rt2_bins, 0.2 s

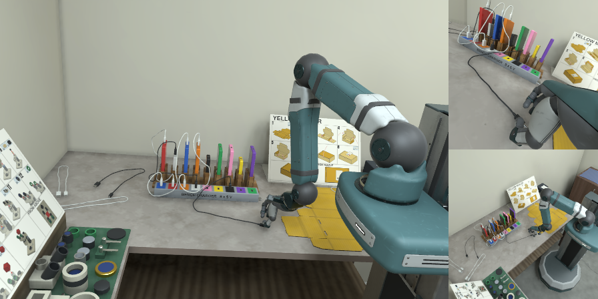R 245 -360 15, 33 -4 -94, 1 -100 5, 14, tips 18 27 107, 17 67 108, 6 44 74. Base. Camera 515 740 707, -9 -93 -37, -99 6 10

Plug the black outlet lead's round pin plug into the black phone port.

0 128 130 119 128 128 128 219 128 128 128 128 128 128 128 128 128 128 128 128
